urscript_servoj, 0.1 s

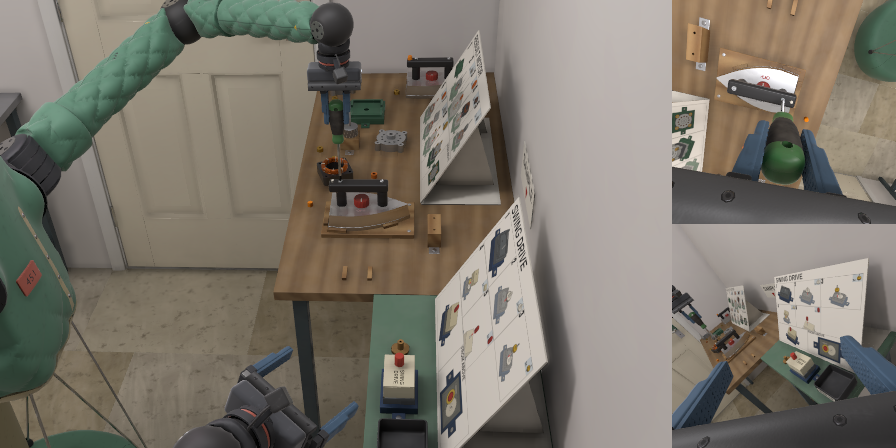R joints 29 56 13 110 -74 70 -8, 709 -487 317, 61 76 -22, 71 -65 -27, 110. L joints 116 53 -97 99 -70 99 -48, 760 306 282, -1 -6 -100, -100 10 0, 31. Torso joints 504. Base. Camera 757 -1247 1151, -1 80 -60, 100 -3 -5
servoj([0.5123, 0.9821, 0.2245, 1.9190, -1.2887, 1.2268, -0.1406]) # right
rq_move(0) # right
servoj([2.0301, 0.9204, -1.6977, 1.7232, -1.2184, 1.7204, -0.8461]) # left
rq_move(182) # left
set_torso([0.504])
set_base([0.000, 0.000, 0.0000])

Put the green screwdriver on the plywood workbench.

servoj([0.5132, 0.9823, 0.2239, 1.9187, -1.2887, 1.2270, -0.1403]) # right
servoj([2.0275, 0.9223, -1.6954, 1.7245, -1.2177, 1.7174, -0.8556]) # left
rq_move(204) # left
set_base([0.000, 0.000, -0.0005])
